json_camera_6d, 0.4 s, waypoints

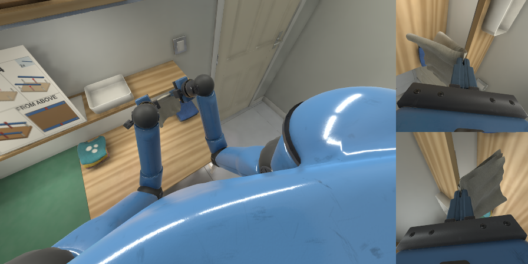R -119 -190 635, -62 -12 77, 37 82 43, 3. L -221 -123 597, -29 -34 89, -37 -82 -43, 2. Base. Camera 856, 0 -49 -87
{"right": {"position": [-0.119, -0.190, 0.635], "rotation": [0.688, -0.558, 0.464, 0.375, 0.821, 0.432], "gripper": 0.003}, "left": {"position": [-0.221, -0.123, 0.597], "rotation": [-0.881, 0.460, -0.109, -0.374, -0.820, -0.434], "gripper": 0.002}, "base": [0.000, 0.000, 0.000]}

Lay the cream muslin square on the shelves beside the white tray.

{"right": {"position": [-0.100, -0.220, 0.639], "rotation": [0.671, -0.574, 0.470, 0.380, 0.810, 0.446], "gripper": 0.000}, "left": {"position": [-0.204, -0.157, 0.603], "rotation": [-0.872, 0.475, -0.116, -0.380, -0.809, -0.449], "gripper": 0.000}, "base": [0.000, 0.000, 0.000]}
